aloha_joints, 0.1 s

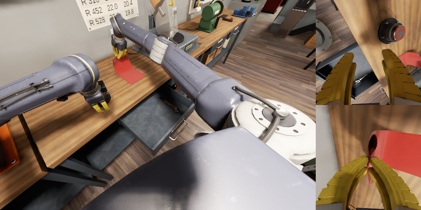R joints 81 19 -62 35 -141 86 65, 899 -291 1025, 39 9 -92, -90 -18 -40, 1. L joints 81 13 -78 120 113 -133 52, 509 -33 1063, 38 -4 -93, 92 -9 38, 67. Camera 81 -44 1477, 49 -36 -79, -59 -81 0
[1.407, 0.234, -1.365, 2.087, 1.964, -2.315, 0.910, 0.61, 1.406, 0.333, -1.083, 0.610, -2.454, 1.508, 1.142, 0.01]

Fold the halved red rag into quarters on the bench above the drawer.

[1.406, 0.235, -1.364, 2.087, 1.964, -2.315, 0.909, 0.60, 1.405, 0.337, -1.083, 0.623, -2.459, 1.505, 1.153, 0.01]
